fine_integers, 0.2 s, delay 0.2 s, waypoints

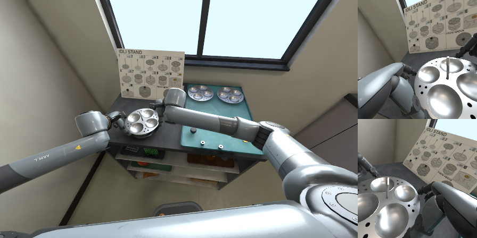R 566 67 59, -9 29 -95, 98 22 -2, 70, tips 17 -12 121, 29 105 124, 6 44 75, -13 40 67. L 515 227 56, 11 -29 -95, -92 -40 2, 69, tips 18 11 121, 29 -105 124, 6 -43 75, -13 -40 67. Base. Head -5 50. Camera 127 -7 546, 64 -6 -77, -9 -100 0
56632,6729,5882,-18033,-22417,-2569,7037,1704,-1232,12145,2900,10539,12370,560,4370,7485,-1311,4029,6663,51549,22731,5603,24528,-16097,3728,6935,1762,1139,12116,2901,-10548,12364,560,-4344,7471,-1311,-4022,6657,0,0,0,-906,8724

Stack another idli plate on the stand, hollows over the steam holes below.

57013,5780,5865,-18067,-22390,-2572,6935,1830,-1127,12167,2916,10516,12351,560,4372,7497,-1331,4024,6635,51213,23690,5577,24536,-16088,3706,6925,1720,1185,12211,2911,-10539,12402,560,-4355,7391,-1330,-4022,6571,10,0,-5,-911,8727
